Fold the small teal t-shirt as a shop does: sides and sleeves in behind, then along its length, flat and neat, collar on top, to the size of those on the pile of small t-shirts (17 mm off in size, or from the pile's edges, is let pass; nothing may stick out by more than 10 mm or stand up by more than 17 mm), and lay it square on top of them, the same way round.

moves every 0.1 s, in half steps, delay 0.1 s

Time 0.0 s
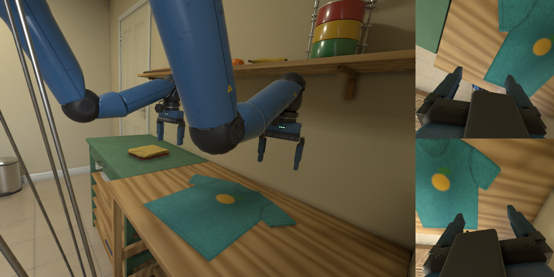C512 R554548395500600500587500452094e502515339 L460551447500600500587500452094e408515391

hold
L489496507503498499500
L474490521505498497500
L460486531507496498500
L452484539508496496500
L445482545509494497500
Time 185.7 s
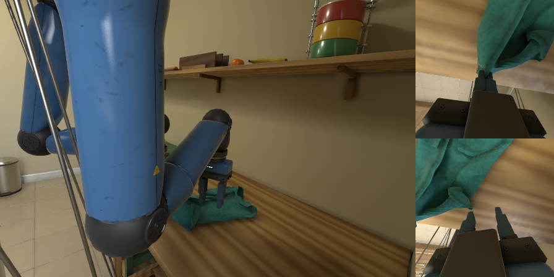C512 R503577381501600500590499456045e475542310 L459584401500600500567500426005e383539384

R480504504499510502500
hold
hold
hold
R487512500500512500497
R475526500500526500500
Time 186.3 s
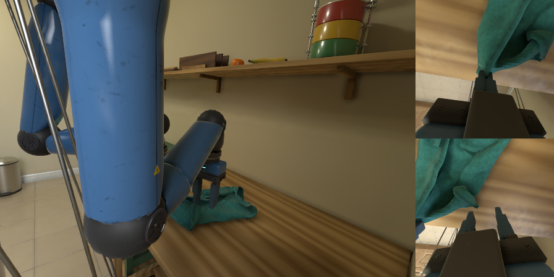C512 R501578382500600500587500450045e474542309 L459584401500600500567500426005e383539384

R473532498500528500500
R479532499502524501500
R483534501502522501500
R485536499500520500500
R490538499500516500500
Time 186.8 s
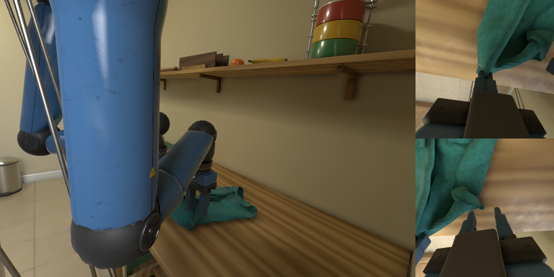C512 R494587381500600500572500431042e473542305 L459584401500600500567500426005e383539384

R494538500500512500500 L499500502
R496534501500508500500
R497530501
R500526500
R501524498
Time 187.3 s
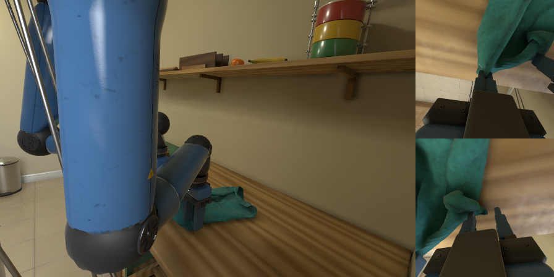C512 R493597382500600500566500425042e473542304 L459584401500600500567500426005e383539384

R500520500
R500514500
R500508500
hold
hold
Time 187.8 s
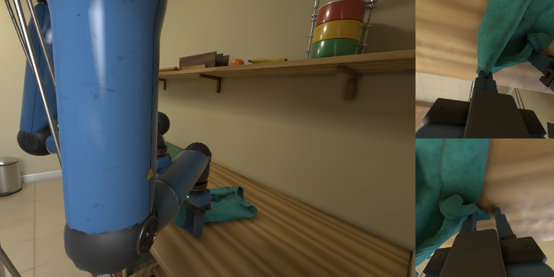C512 R493601382500600500567500425042e473542304 L459584401500600500567500426005e383539384

hold
hold
hold
R500504500500500500488
hold
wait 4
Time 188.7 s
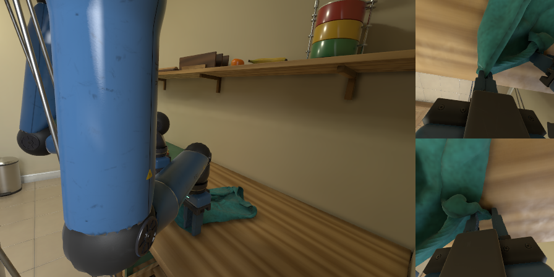C512 R493601382500600501567501425030e473542304 L459584401500600500567500426005e383539384

R501502496498500499490
R501502498498500499490
R501504498497500501496
hold
hold
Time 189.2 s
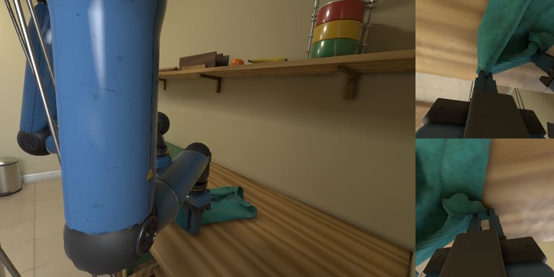C512 R493601382500600500567500426020e473542304 L459584401500600500567500426005e383539384

hold
hold
hold
R501502498500500500492
R501502498500500500492
R501504498498500499495
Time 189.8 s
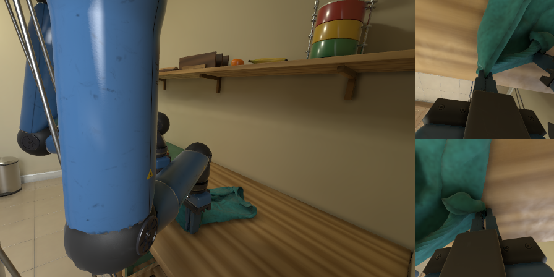C512 R493601382500600501567501426008e473542304 L459584401500600500567500426005e383539384

hold
hold
hold
hold
hold
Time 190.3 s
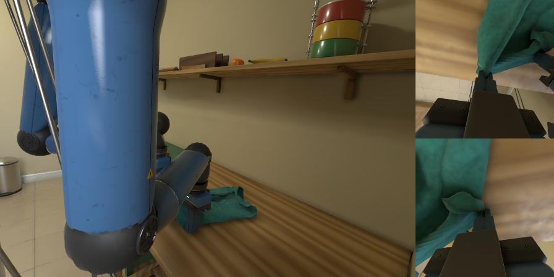C512 R493601382500600500567500426003e473542304 L459584401500600500567500426005e383539384

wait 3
R501486492 L500498500
R501470485
R503464484 L499498502
R504464482 L497496501
R504468480 L497496501
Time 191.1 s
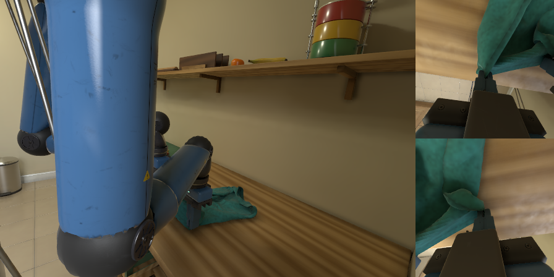C512 R494594378500600500567500426003e472541302 L459583402500600500567500426005e383539384

R504472480 L497498501
R506476477 L497498503
R508478475 L499496504
R509480471 L497496503
R511482468 L497496503
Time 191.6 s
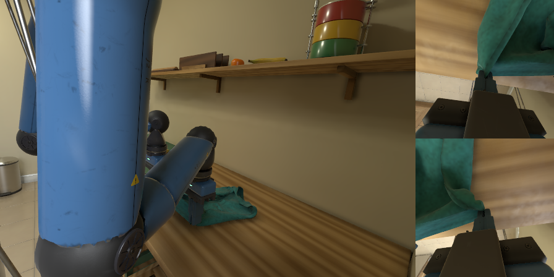C512 R495587372500600500567501426003e470541297 L459583402500600500567500426005e382539384

R514482465 L496496505
R516484463 L494496506
R518486458 L493498508
R521488454 L491498510
R522490451 L490498511
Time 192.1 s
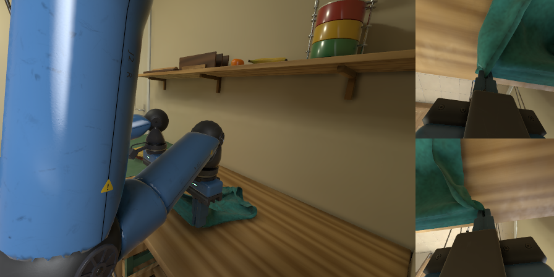C512 R499582363498600502568503426004e466540291 L459581403502600498566498425005e382539383

R525494449 L487498513
R519498462
hold
R511502485
R510502489
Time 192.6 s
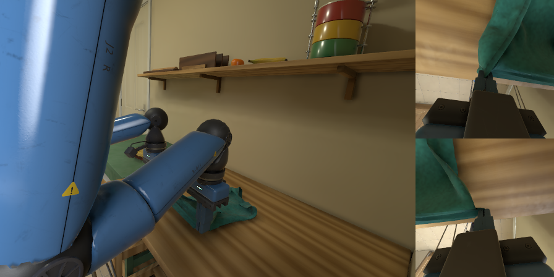C512 R501581357498600503568503427002e463539288 L459581403502600498566497425005e382539383

hold
hold
hold
hold
hold
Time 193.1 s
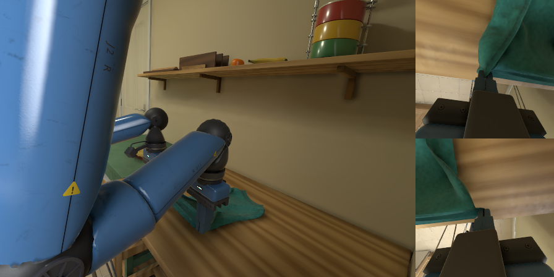C512 R501581357498600502568503427002e463539288 L459581403502600498566497425005e382539383

hold
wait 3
R501506496 L492506506
R493510502 L493510502
R493512502 L494512500
R496514501 L496514499
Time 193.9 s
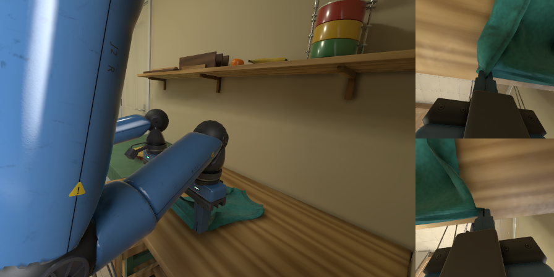C512 R499583359498600502568502426002e464539288 L459582402501600498566498425005e382539384

R497518497 L494518498
R498522493 L494522498
R501526492 L494526498
R501528492 L492530498
R499532491 L492534499
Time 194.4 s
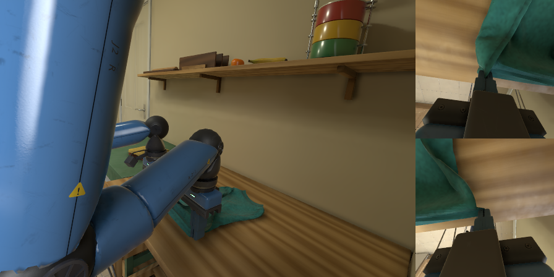C512 R497589358499600501567501426002e464538286 L459589400501600499566499425005e381539384

R497536491 L492538499
R497540489 L490540497
R497540491 L490540497
R498526493 L491526501
L494510504
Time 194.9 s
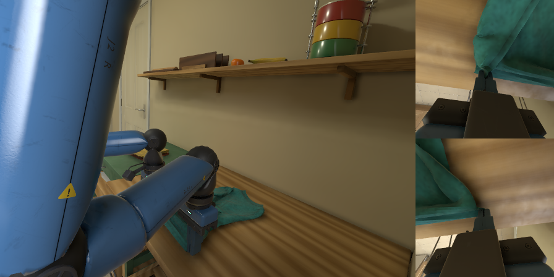C512 R496598357499600501567501426002e463538284 L458598399501600499566499425005e379539384

hold
L495502503
L495502503501498503517
L494500504
L494496504501498503537
L495492503
R503500499 L499488502502500501526
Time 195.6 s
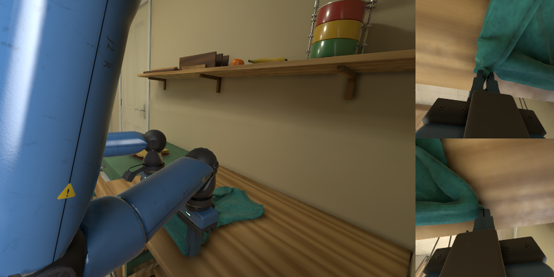C512 R496598357500600500567500426002e463538284 L457597400500600499567499426025e379539384

L499480502
L497472501
L493466502
L493464502
L493462502
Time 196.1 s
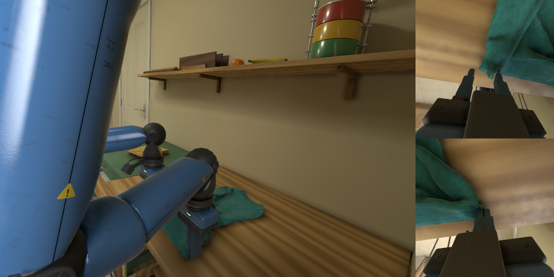C512 R496598356500600500567500426002e463538284 L457590400500600500567500426044e379538384

L493462502
L493462502
L495464503
L497478501
hold
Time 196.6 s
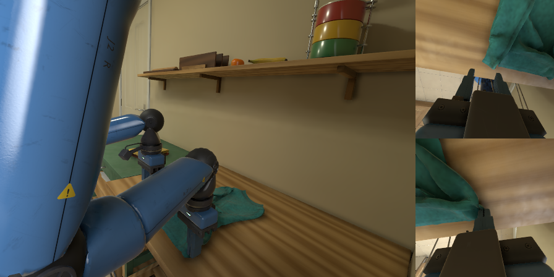C512 R496598356500600500567500426002e463538284 L455580401500600500567500426044e379538383

L500498500
hold
R501500498 L500500500
R506500494
R513500487
R517500480
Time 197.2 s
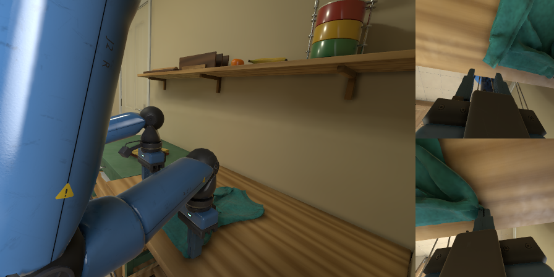C512 R497598356500600500567500426002e462538284 L455580401500600500567500426044e379538383

R521500475
R524500472
R524498472
R524498472
R523500474
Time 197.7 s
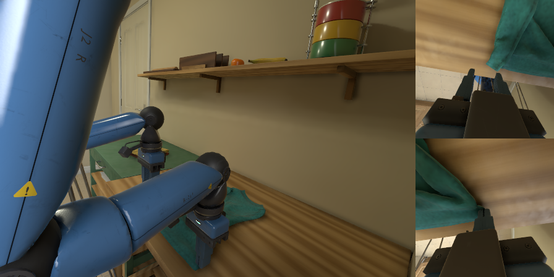C512 R504598349500600500567500426002e456537284 L455580401500600500567500426044e379538383

R519500479
R514500483
R508500490
hold
hold
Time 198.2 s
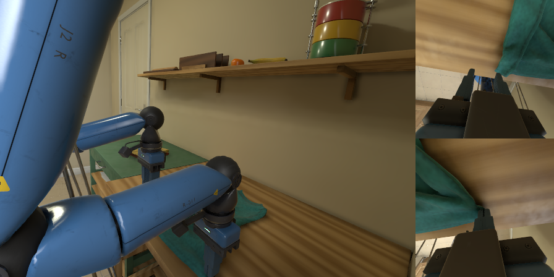C512 R508598344500600500567500426002e453536286 L455580401500600500567500426044e379538383

R500500500
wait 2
L511508480495500496500
L523518463490500492503
L524522459490500491500
L523522463490500491500
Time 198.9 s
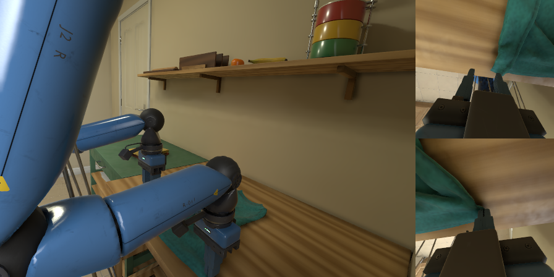C512 R508598344500600500567500426002e453536286 L458583396503600495567494426044e378538385

L519522466492500493500
L518522472492500493500
L516522476492500493500
L513524479494500494500
L513524481496500494500
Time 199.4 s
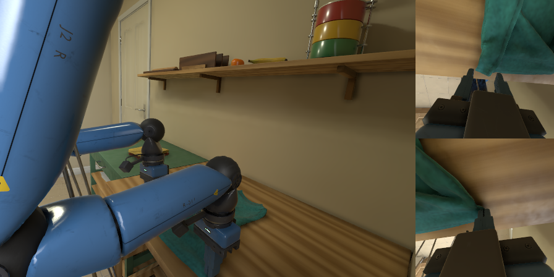C512 R508598344500600500567500426002e453536286 L463589387510599488566484427047e378538386

L512522483496500494500
L508520488495500496500
L505518491
L504518495
L503516497
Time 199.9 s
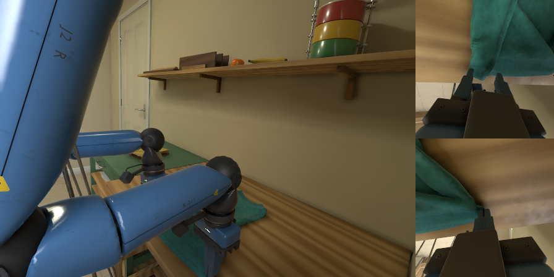C512 R508598344500600500567500426002e453536286 L466595384513598484565480427047e378538387

L503514499
L501512498
L500510500
L500510500
hold
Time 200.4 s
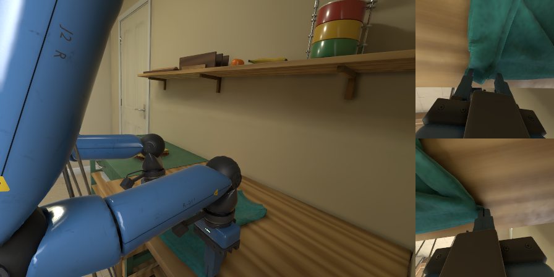C512 R508598344500600500567500426002e453536286 L466599384513598484565480427047e379539387

R501500498
R504500495
R506500489
R507500485
R508500482 L500502500499500497497
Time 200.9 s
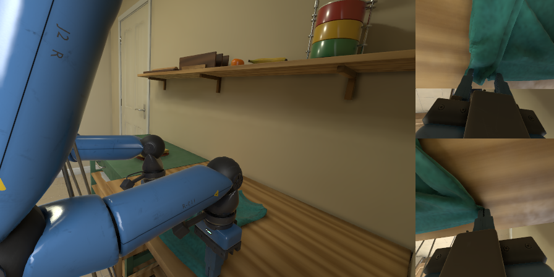C512 R508598342500600500567500426002e452536286 L466599383513598485565480427046e379539387

R510500482
R510502482 L500502500500500500500
R509502484 L500502500
R506500487
R504500493
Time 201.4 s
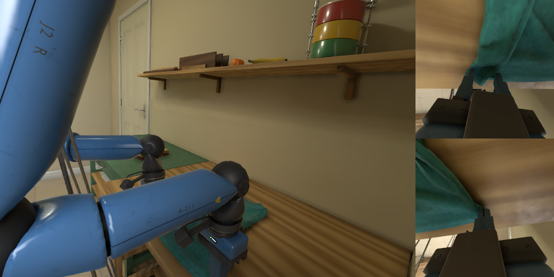C512 R511598338500600500567500426002e449536288 L466599383514598484565479427043e378538387

hold
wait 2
L500500500500500500503
L500500500500500500503
L500500500500500500503
L500502500500500500503
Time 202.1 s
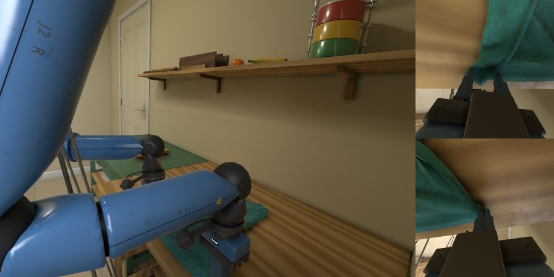C512 R511598337500600500567500426002e448536288 L466599383514598484565479427046e378539387

hold
hold
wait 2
L500502500501500503493
L500502500503500503500
L500502500503500503485
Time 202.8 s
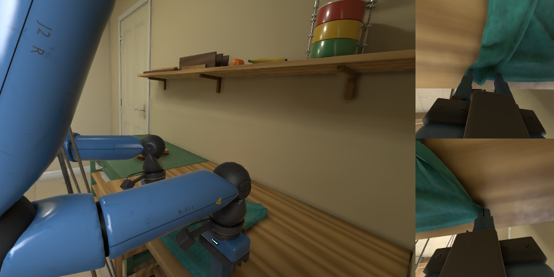C512 R511598337500600500567500426002e448536288 L466599383512598486566481427045e379539387

L497502503503500503500
L496502505503500503493
L494502504
L494500504502500501493
L494500506
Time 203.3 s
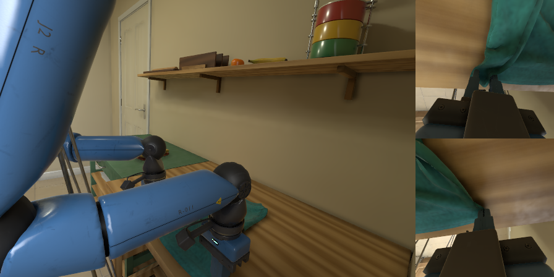C512 R511598337500600500567500426002e448536288 L465600385510599488566484427017e379539388

L496502507500500500493
L496502505
L494500504500500500495
L494500506500500500495
L494502506
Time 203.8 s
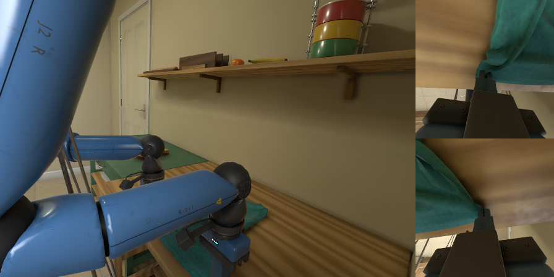C512 R511598337500600500567500426002e448536288 L464600386510599488566484427003e378538387

L494502504
L496502505
L496502505
hold
hold
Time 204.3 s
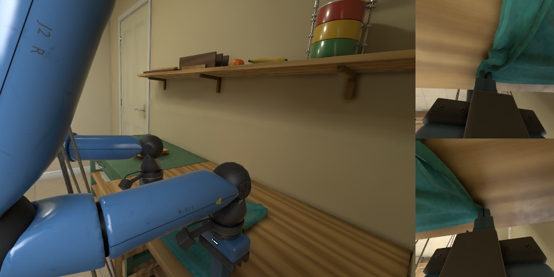C512 R511598337500600500567500426002e448536288 L463600387510599488566484427003e377538386

hold
R503492499 L494486511503500503500
R504484499 L489470522505500504500
R506476502 L490466524507500504500
R505470504 L492468525506500506500
R508466507 L496464524504500506500
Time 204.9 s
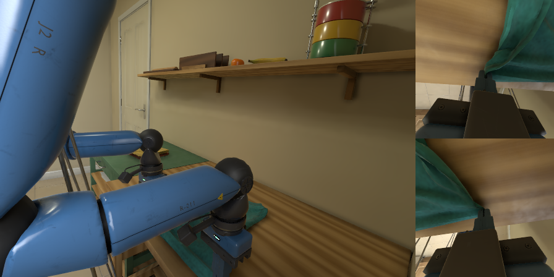C512 R512594337500600500567500426002e449536289 L460594392507599492566489426003e377538385

R509464511 L500462525505500504500
R508458520503500497500 L504458527508500502500
R509452524506500494500 L508452528511498499500
R516444528508500490500 L515446532513498494500
R522440535511500487500 L520440536516500490500
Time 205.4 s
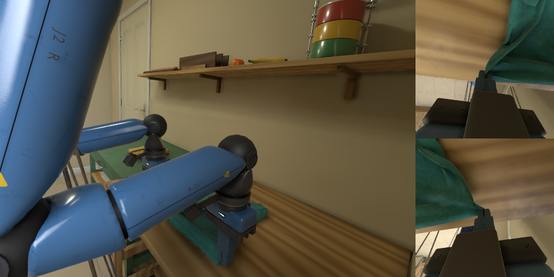C512 R515583342503600503567500426002e453537290 L462582399507600499567495426003e381539384

R525436540516500484500 L524436542520500485500
R528434543519500481500 L527434545522500484500
R530432543519500479500 L529432547523500482500
R531430546520500477500 L531430548523498480500
R531432546518500476500 L531432546521498480500
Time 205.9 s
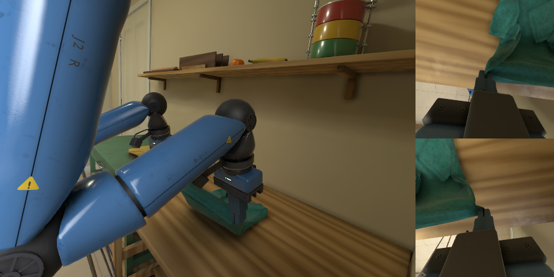C512 R522564354520596519567500426002e457539292 L469564411521596517567499425003e385540385

R532434544518500478500 L531434546519500481500
R532436544519500481500 L531436546519500481500
R534436545516500482500 L531438546519500481500
R533438547516500482500 L533438547519500481500
R536438550517502480500 L534436549519500481500
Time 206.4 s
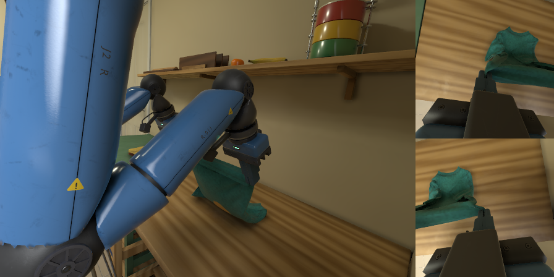C512 R531546367538586534567500426002e465541298 L478546424538586534567500425003e393541386

R538438550518502478500 L534436551517498480500
R538436550518500478500 L536436550517498480500
R537436548519500481500 L536438550519500481500
R536438545519500481500 L536438550519500481500
R536440545517500480500 L536440545517500480500
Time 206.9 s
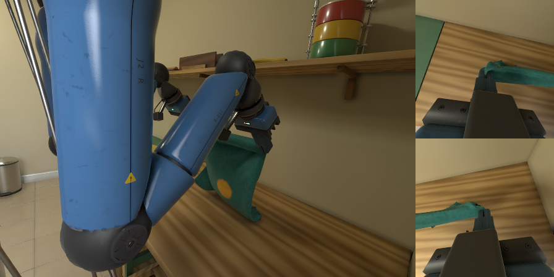C512 R541529381553570548567500426002e474542308 L488529438553571547567500426003e403542389

R534442545517500480500 L534442543517500480500
R533444540516500482500 L533444540516500482500
R532448536514500483500 L529448539516500484500
R529450533514500483500 L529450535516498484500
R525450531513500485500 L527450532513498485500
